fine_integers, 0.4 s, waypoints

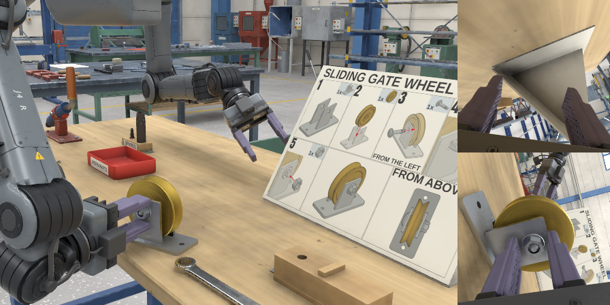R 212 -475 57, 38 92 0, 8 -3 100, 32. L 387 -111 87, 56 -58 -59, 83 34 45, 70. Base. Camera 458 -1193 355, -14 96 -25, 99 15 1
21162,-47530,5740,4923,20178,20566,3195,38683,-11119,8704,14114,16929,-1240,7016,0,0,0

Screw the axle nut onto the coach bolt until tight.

19875,-50530,6316,4929,20176,20576,5495,38659,-11145,8702,14113,16932,-1245,7016,2,8,-3
